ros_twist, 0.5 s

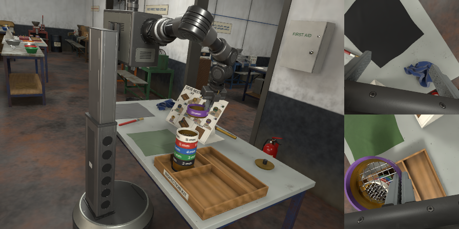R 207 -522 299, 11 32 -94, 94 -33 0, 3. L 320 379 323, 0 0 -100, 87 50 -1, 110. Base. Camera -649 -1288 654, 60 72 -34, 79 -60 12

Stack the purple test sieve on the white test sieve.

right_twist: {linear: {x: -0.123, y: -0.054, z: -0.035}, angular: {x: -0.01, y: 0.02, z: -0.02}}
right_gripper: {position: 0.000}
left_twist: {linear: {x: 0.000, y: 0.000, z: 0.000}, angular: {x: 0.00, y: 0.00, z: 0.00}}
left_gripper: {position: 0.110}
cmd_vel: {linear: {x: 0.000, y: 0.000}, angular: {z: 0.000}}
